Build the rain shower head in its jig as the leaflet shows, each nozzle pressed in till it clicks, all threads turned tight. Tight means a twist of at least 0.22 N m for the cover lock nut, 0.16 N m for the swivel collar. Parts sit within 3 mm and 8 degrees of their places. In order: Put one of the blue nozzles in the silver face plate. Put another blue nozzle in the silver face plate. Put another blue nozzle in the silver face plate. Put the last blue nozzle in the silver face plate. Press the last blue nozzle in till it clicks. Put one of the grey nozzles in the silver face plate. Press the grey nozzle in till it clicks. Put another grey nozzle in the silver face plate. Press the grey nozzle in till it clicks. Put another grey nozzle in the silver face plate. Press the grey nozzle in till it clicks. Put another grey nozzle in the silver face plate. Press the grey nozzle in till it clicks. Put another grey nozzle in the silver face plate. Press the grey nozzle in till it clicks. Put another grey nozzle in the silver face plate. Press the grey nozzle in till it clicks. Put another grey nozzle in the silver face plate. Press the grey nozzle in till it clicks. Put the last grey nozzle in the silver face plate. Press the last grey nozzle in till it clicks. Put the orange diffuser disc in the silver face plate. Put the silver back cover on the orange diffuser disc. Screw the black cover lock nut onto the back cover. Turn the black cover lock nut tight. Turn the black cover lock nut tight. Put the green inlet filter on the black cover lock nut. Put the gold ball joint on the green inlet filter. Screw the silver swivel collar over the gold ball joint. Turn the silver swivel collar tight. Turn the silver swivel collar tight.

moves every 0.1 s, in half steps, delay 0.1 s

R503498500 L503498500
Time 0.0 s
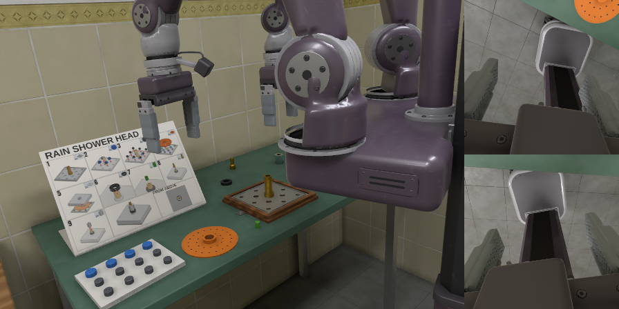C518 R526553468501600500561499579094e568440461 L467547419500600500561500579094e509440396

B503495500
B509484500
R502500504 B517471500
B523462500
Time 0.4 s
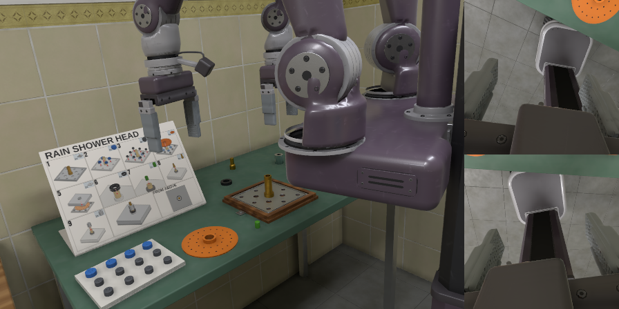C518 R527552473501600501561498579094e570440468 L468547424500600501561500579094e510440402

B524461500
B519469500
L497500495 B509484500
R499496480
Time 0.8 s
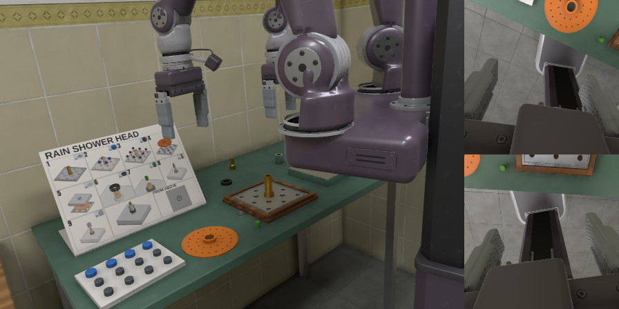C518 R529553492501600499561500579094e571440483 L470547444500600499561501579094e512440417

hold
hold
hold
hold
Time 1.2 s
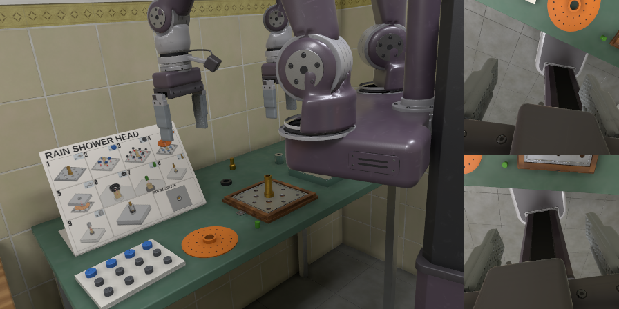C518 R529552487501600501561499579094e571440482 L470547439500600501561500579094e512440416

hold
hold
hold
hold
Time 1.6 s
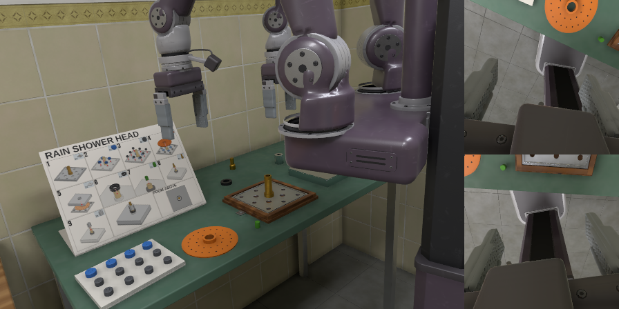C518 R529553489501600500561499579094e571440482 L470547441500600500561500579094e512440417

hold
R516500530 L480520498500500500460
R532500563499500502500 L454542497500500500460
R543500588 L435560496500500500460
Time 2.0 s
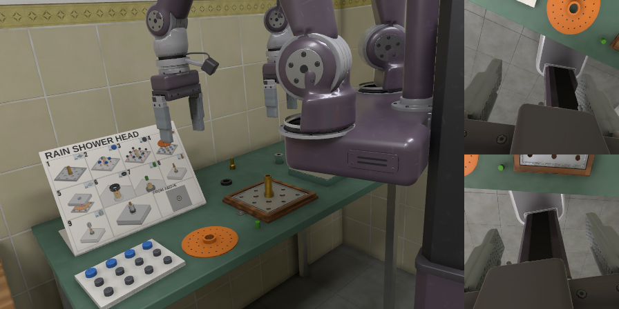C518 R532553494501600500561500579094e573440484 L465551440500600500561500579055e506442418

R547500598502500501500 L426568493500500500487
R555500598 L423574491
R557500598 L421574490
R562500597 L421574490500498503500
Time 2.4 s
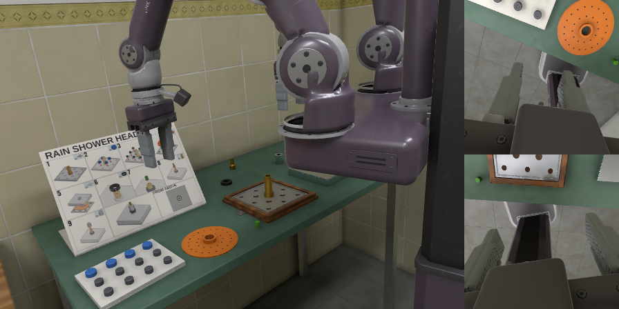C518 R544553516499600499561502579094e577440489 L447568438501600500561499579042e488453423

R567500596 L421574490
R573500593 L421572490
R574500592 L420572491
R577500589 L420572491
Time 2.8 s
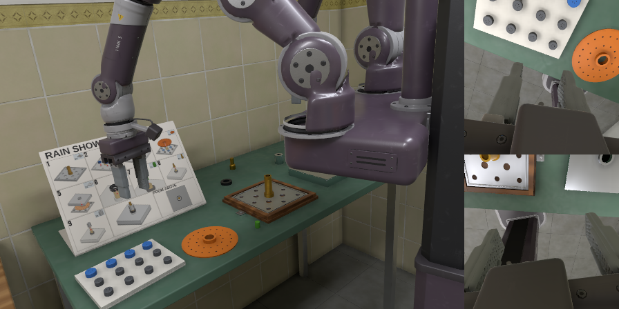C518 R556553533499600498561502579094e580441497 L433581436501600500560499580042e472468424

R579500586 L421574490
R583498581 L421574490
R586498578 L423574491
R588500575 L426576491
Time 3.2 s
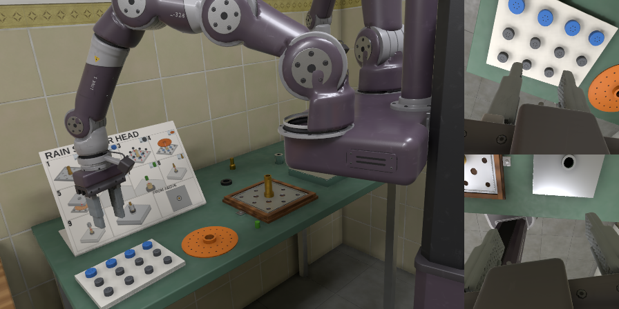C518 R574553551499600498561502579094e584443506 L415599434501600500560499580042e461488423

R593500573 L433578492500498503500
R592500571503500497500 L447574494
R591500566 L461566495
R577500555 L476558497
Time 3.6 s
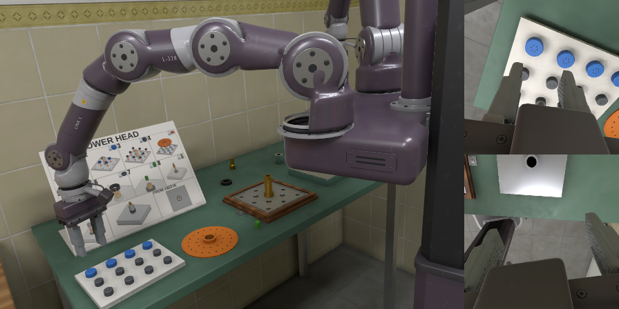C518 R590554564499600499561502579094e591446516 L405612433501600500560499580042e455509422

R559498539 L489550498
R533498521 L496530499
hold
R503498500
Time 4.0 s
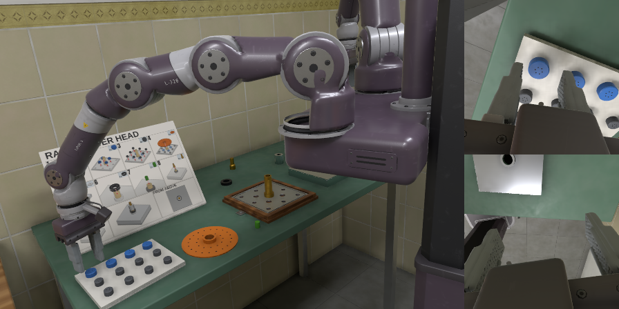C518 R598554569500600499561501579094e594448519 L403619433500600500560500580042e455517422

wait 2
L501498498
R503498500
L501496498
hold
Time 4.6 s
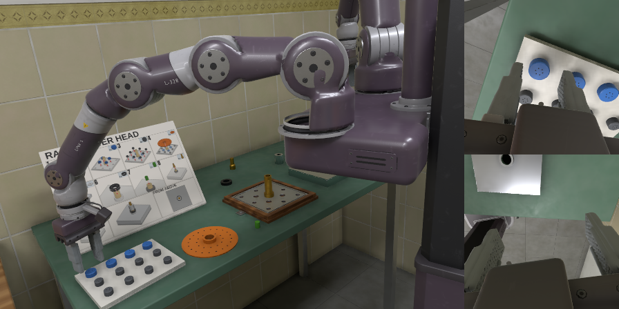C518 R598554569500600499561501579094e594448519 L403619433500600500560500580042e455517422

hold
hold
L504510495
L504520493
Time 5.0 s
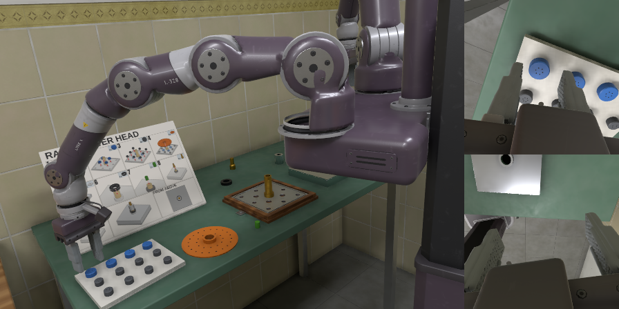C518 R598554569500600499561501579094e594448519 L403620433500600500560500580042e455517422

L502524494
L501520496
L503512497
hold
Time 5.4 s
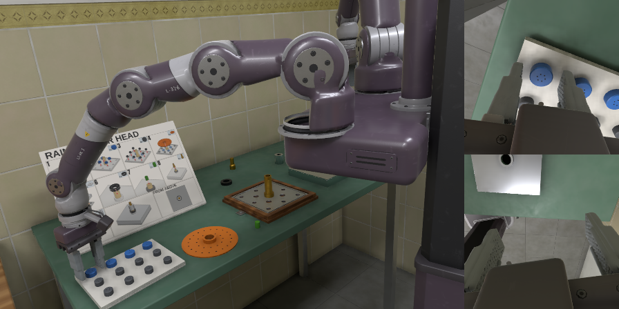C518 R598554569500600499561500579094e594448519 L404624432500600500560500580042e455521421

hold
L503498500500500500460
L501498498500500500460
L500498500500500500467
hold
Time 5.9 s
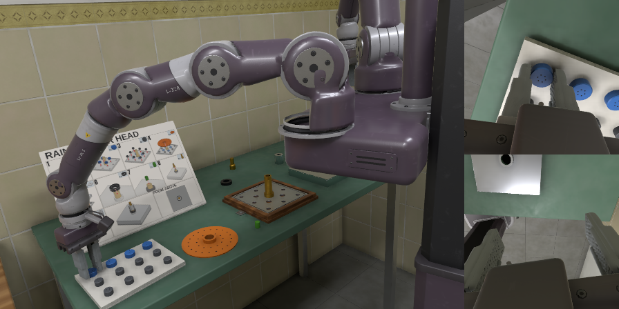C518 R598554569500600499561501579094e594448519 L404624432500600500560500580024e455521421

L503496500
L501486498
L504472501
L518458513
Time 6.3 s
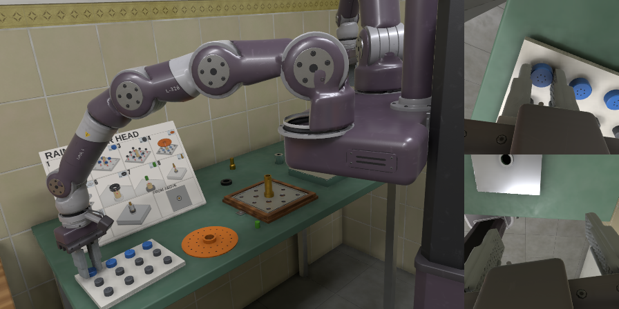C518 R598554569500600499561500579094e594448519 L404622432500600500560500580024e455518421

L539450529
L561452548
L579462561
R503498500 L587472568500498497500
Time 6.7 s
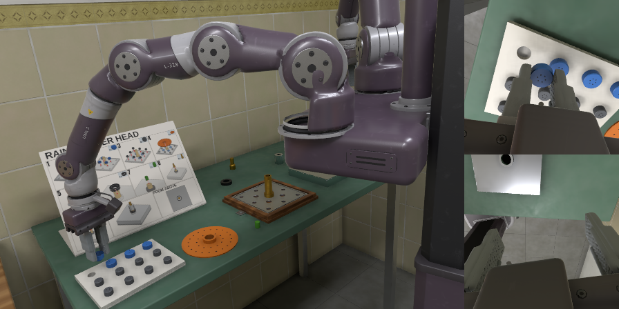C518 R598554569500600499561500579094e594448519 L415613442499600500560501580024e458503428

L590478571
L588482572501498498500
L588482572
L588482569
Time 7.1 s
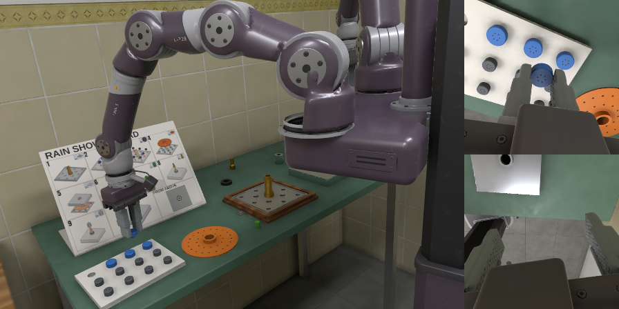C518 R598554569500600499561500579094e594448519 L430610455500600500559500581024e466493439

L590482571
L587482571500498500500
L588482572
L587482571
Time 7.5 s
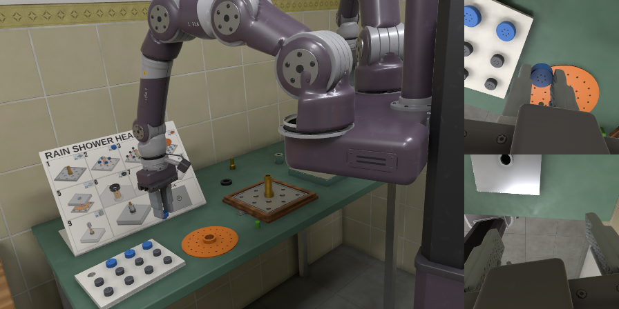C518 R598554569500600499561500579094e594448519 L448606470499600500558501581024e477487451

L587482571501498498500
L588482569
L587482571
L588482572
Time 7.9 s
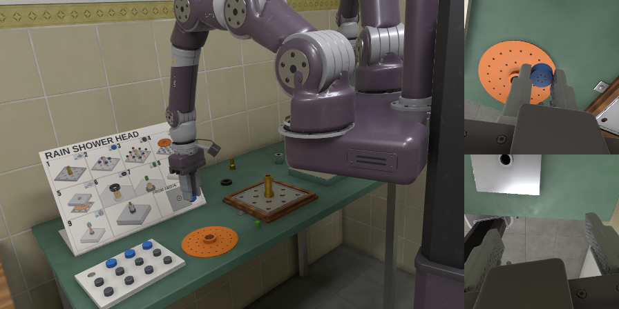C518 R598554569500600499561501579094e594448519 L466602485499600500557501582024e489483460

L587482571
L587482571501498498500
L587482571
L588482572
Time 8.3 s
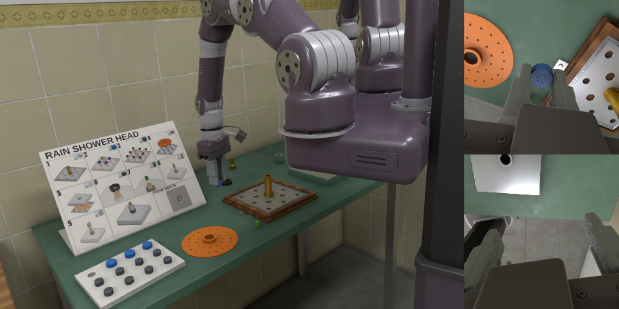C518 R598554569500600499561501579094e594448519 L484599500499600500556501583024e503482468

L587484571
L582490570501498498500
L575500563
L557514547
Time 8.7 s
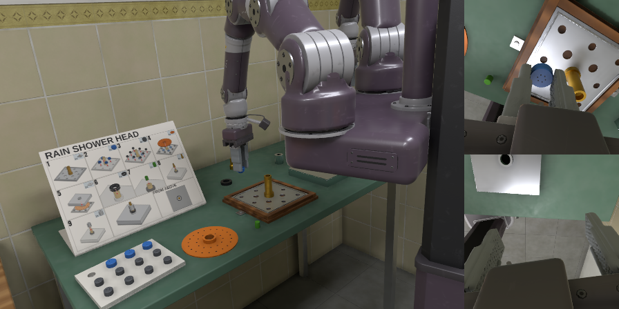C518 R598554569500600499561501579094e594448519 L501597514499600500556501583024e514485474

L539524529
L518518513
L507506504
hold
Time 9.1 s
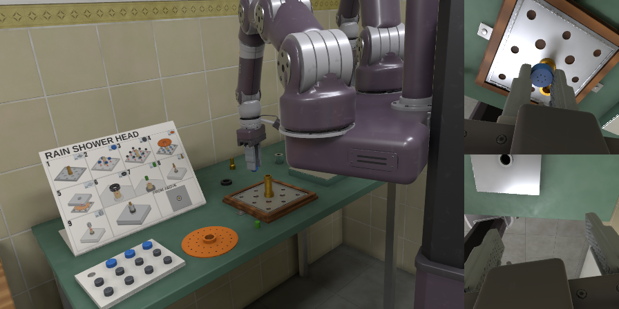C518 R598554569500600499561501579094e594448519 L508600520500600500556500583024e517489477

hold
L498522496
L497546492
L497566492
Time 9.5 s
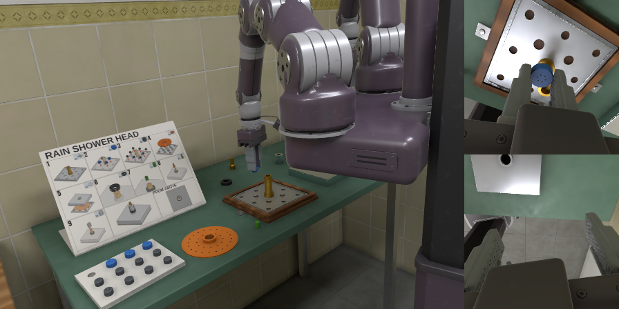C518 R598554569500600499561501579094e594448519 L508605520500600500556500583024e517493478

L498568493
L498560496
L500546497
L503534497
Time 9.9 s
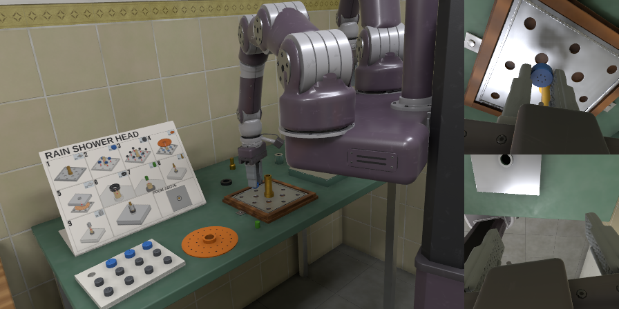C518 R598554569500600499561501579094e594448519 L508617519500600500556500583024e516503480

L503526497500500500500
L500518497
L500514497
L500512497
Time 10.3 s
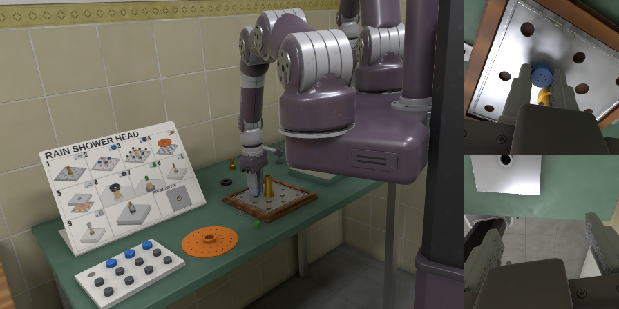C518 R598554569500600499561501579094e594448519 L508622520500600500556500583024e516507481

L500516497
L500518497
L500520497
L500524497
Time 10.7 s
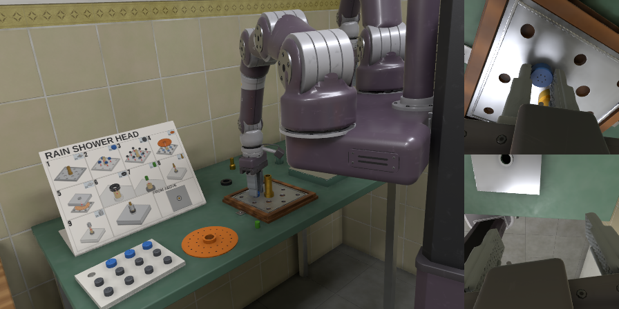C518 R599553569500600499561500579094e594448519 L508622519500600500556500583024e516508481

L500524497
L500520497
L501510498
hold
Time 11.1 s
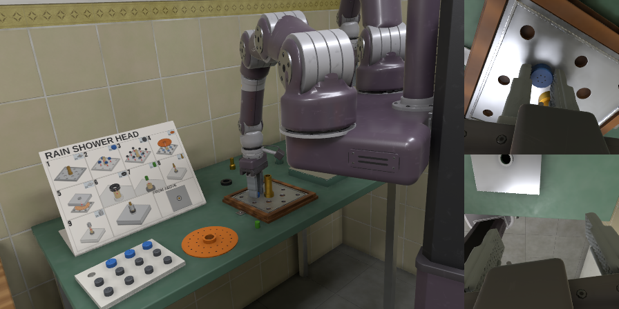C518 R599554569500600499561501579094e594448519 L508623519500600500556500583024e516509481

R498498499
hold
hold
L501504498
L501498498500500500510
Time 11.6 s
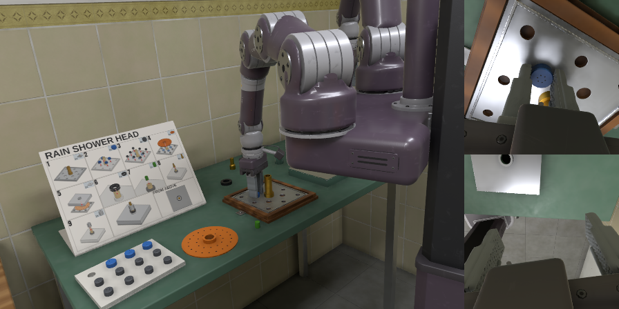C518 R598554569500600499561501579094e594448519 L508623519500600500556500583024e516509481

hold
hold
hold
L500494494
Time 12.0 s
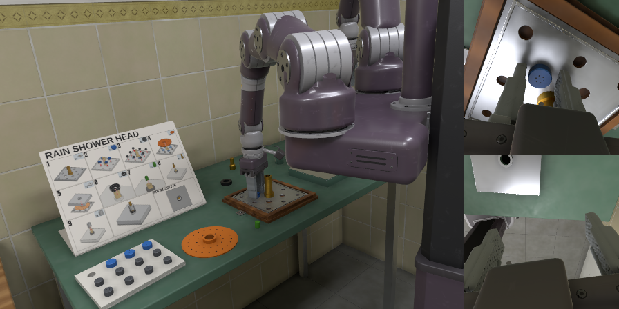C518 R598554569500600499561501579094e594448519 L508623520500600500556500583034e516508481

L500486494
L495476496501500498508
L475472486501504498500
L448472471500508500500
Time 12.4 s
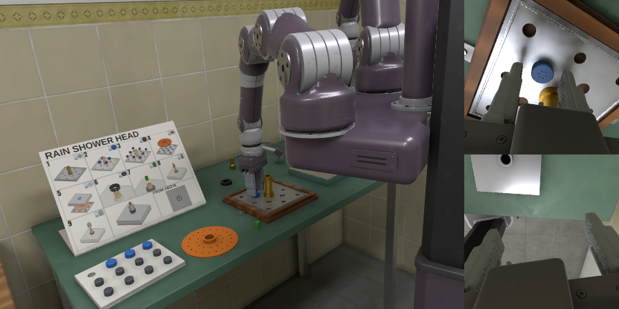C518 R598554569500600499561501579094e594448519 L506620518500600500556500583042e515504480

L425480455500512500500
Re500504503 L410488448500514500500e436480481
L404494445500514500500
L403496444499514502500
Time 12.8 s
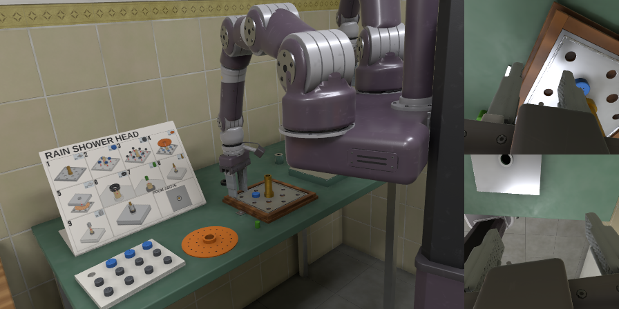C518 R598554569500600499561501579094e594448519 L486617508501600501565499576042e502500475

L404496442499514502500
L404496440499516502500
L407498437500516500500
L409498434500514500500
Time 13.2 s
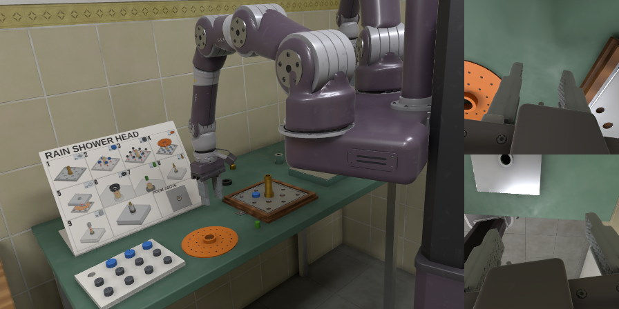C518 R598554569500600499561501579094e594448519 L469616497501600500572499570042e489499468

L412498431499514502500
L413496429499514502500
L413496426499514502500
L416496423500514503500
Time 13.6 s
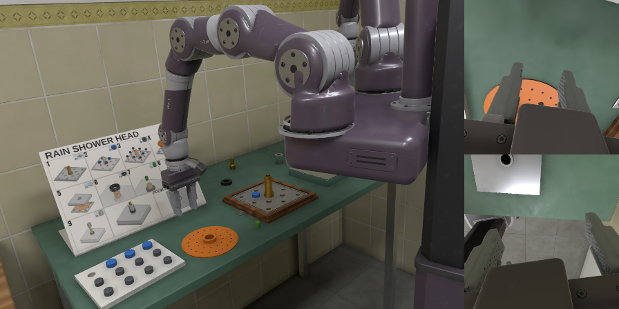C518 R598554569500600499561501579094e594448519 L450616483501600500578499562042e477499457

L420498419502516501500
L422498419500516500500
L425498416499514502500
L426498414499514502500
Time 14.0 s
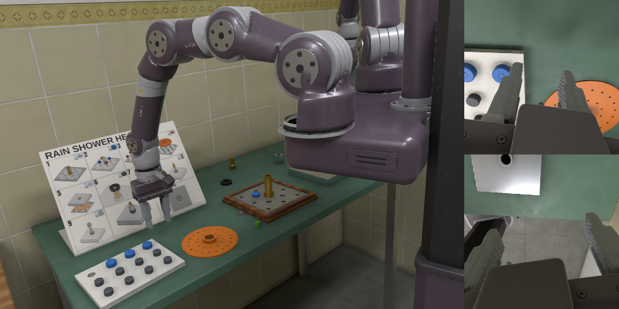C518 R598554569500600499561501579094e594448519 L434615466501600500585499553042e467500445

L428498413499514502500
L429498414499514502500
L434504418499514502500
L443514426500514500500
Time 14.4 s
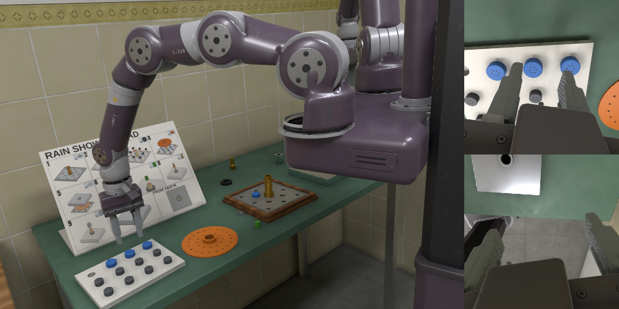C518 R598554569500600499561501579094e594448519 L419616449501600500590499544042e460504433

L458524445500510500500
L474530463499508502500
L488520484
L497506495
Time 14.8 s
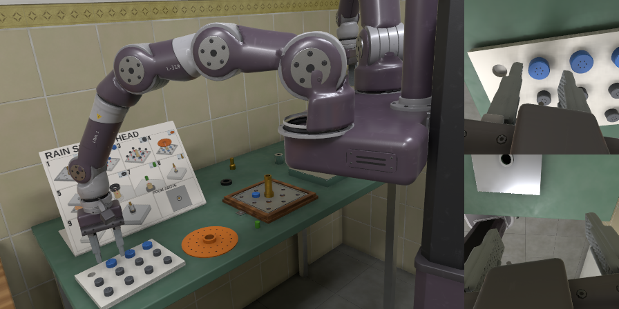C518 R598553569500600499561500579094e594448519 L413621440501600500592499539042e457511427

hold
hold
L500512500
L502524501502500501500
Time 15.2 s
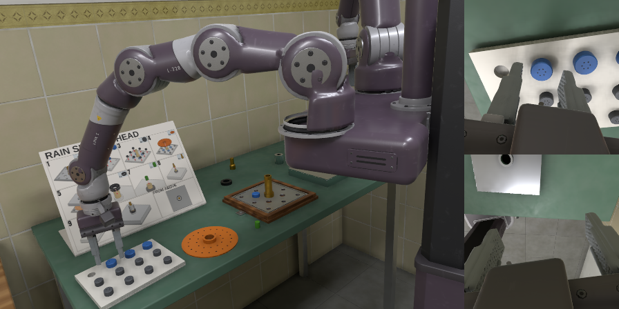C518 R598554569500600499561501579094e594448519 L413623440500600500592500539042e457512427

L503520500
hold
L501498498
L501498498500500500460
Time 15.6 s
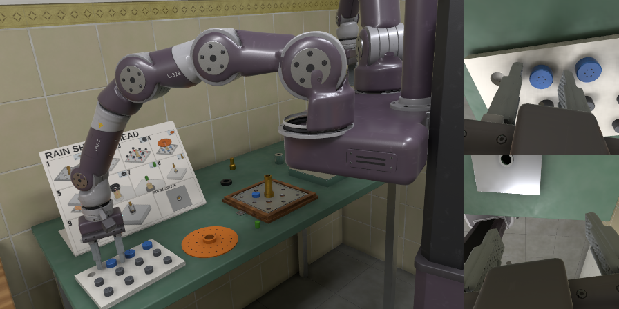C518 R598554569500600499561501579094e594448519 L413624441500600500592500539042e457515427

L501498498500500500460
L501498498500500500469
hold
L501496498
L501486498
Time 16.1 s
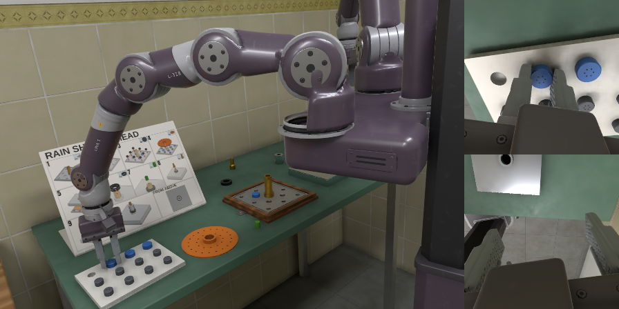C518 R598554569500600499561501579094e594448519 L413624441500600500592500539024e457514427

L504472501
L521460513
L541454526
L566462540
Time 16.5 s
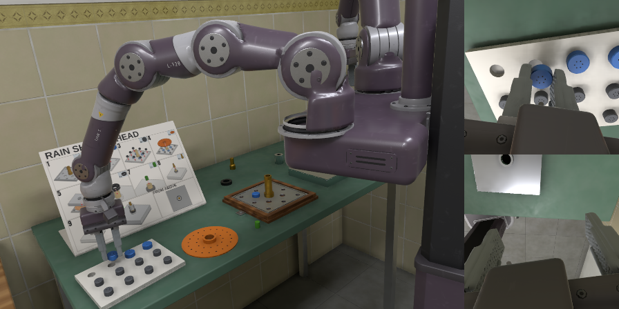C518 R598553569500600499561500579094e594448519 L417617443499600500592500539024e459506429

L586474551
L596486558
L597492559500502497500
L597494559
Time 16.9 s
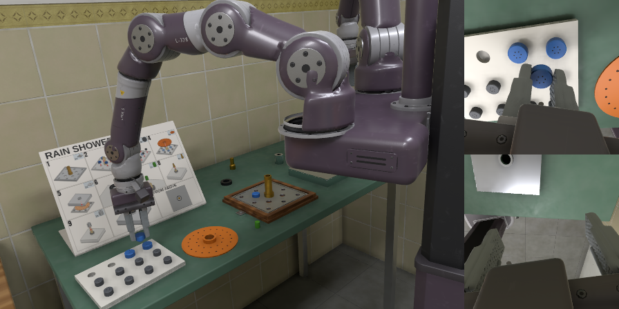C518 R598554569500600499561500579094e594448519 L435614455499600500592501539024e466496439

L596494560501502498500
L596494560
L596494558500502500500
L596494558
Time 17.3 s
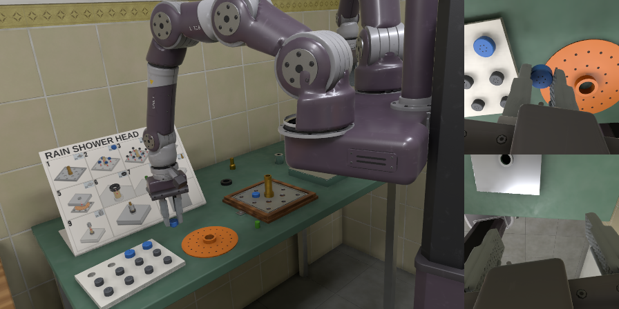C518 R598554569500600499561500579094e594448519 L454613467499600500593501538024e476491451

L595494559501502498500
L595494559
L595494559501502498500
L597494559
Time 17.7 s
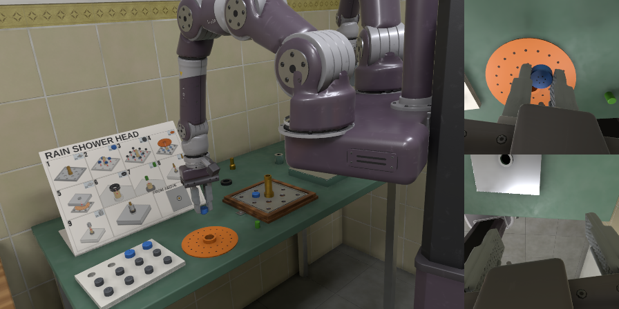C518 R598554569500600499561501579094e594448519 L476612482499600500593501537024e489489461

Re500502500 L596494560501502498500e566494552
L595494559501502498500
L595496559501502498500
L595496562
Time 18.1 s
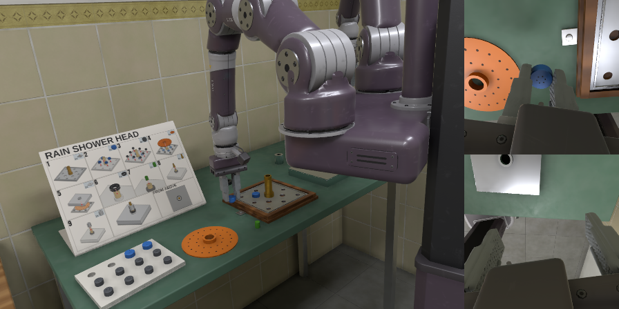C518 R598554569500600499561501579094e594448519 L493611493499600500593501536024e503488471

L595498559501502498500
L590502555
L581510550
L559522539
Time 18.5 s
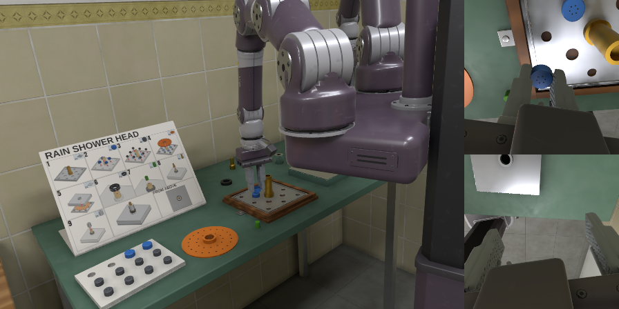C518 R598554569500600499561501579094e594448519 L513612506500600500594501535024e518490477

L538530523
L519522512
hold
L501498498
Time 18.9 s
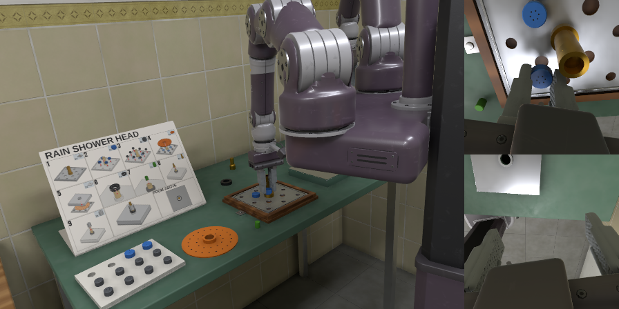C518 R598554569500600499561501579094e594448518 L517616508500600500594500535024e521495479

L501498496500502500500
L500498497
hold
hold
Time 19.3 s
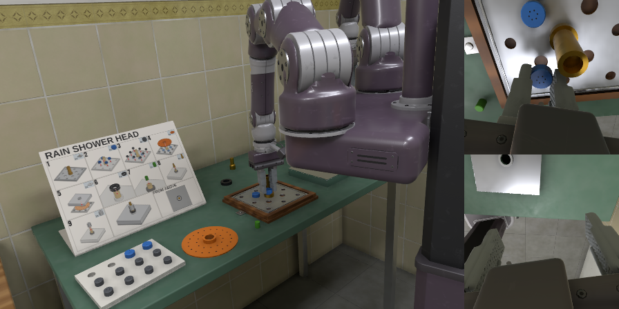C518 R598554569500600499561501579094e594448519 L517616508500600500594500534024e521495479

hold
L501512496
L503526497
L501530498
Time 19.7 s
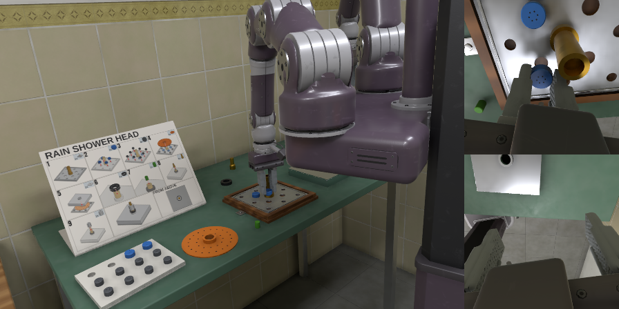C518 R598554569500600499561501579094e594448519 L517618508500600500594500534024e521497480

L500522497
L500516497
L500514497
L500512497
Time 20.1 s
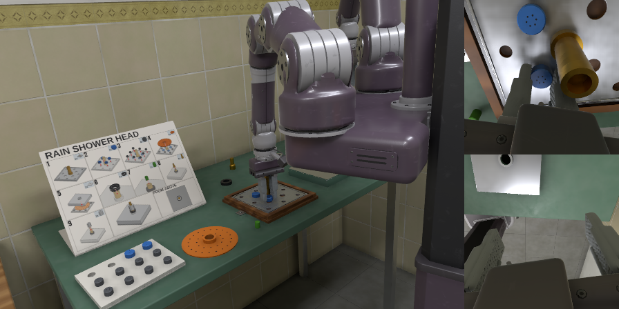C518 R598554569500600499561501579094e594448519 L517622508500600500594500534024e521501481

L501514498
L501516498
L501518498
L501520498
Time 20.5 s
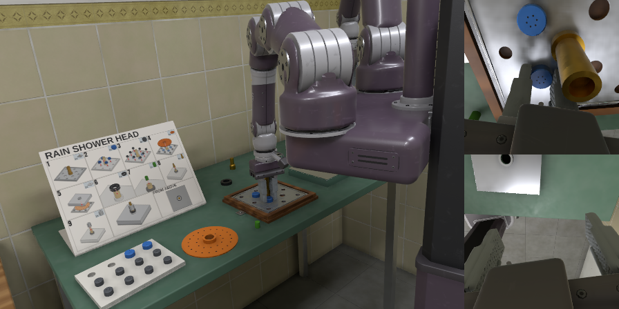C518 R598554569500600499561501579094e594448519 L517624508500600500594500534024e521502481

L501518498
L501514498
L501510498
hold
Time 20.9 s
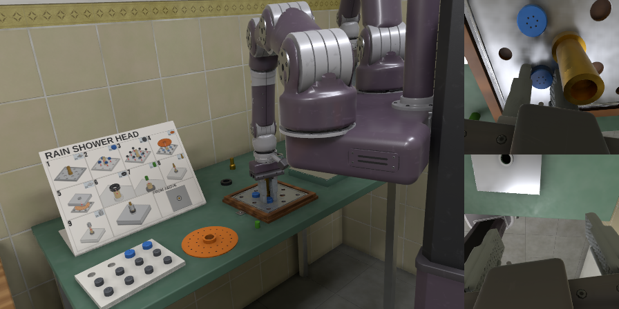C518 R598554569500600499561501579094e594449519 L517624508500600500594500534024e521502481

hold
hold
L501504498
L501498498500500500510
hold
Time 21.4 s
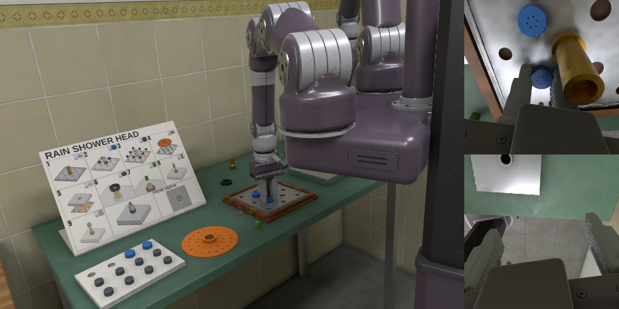C518 R598554569500600499561501579094e594449519 L517624508500600500594500534026e521502481

hold
hold
L501494496
L500486497
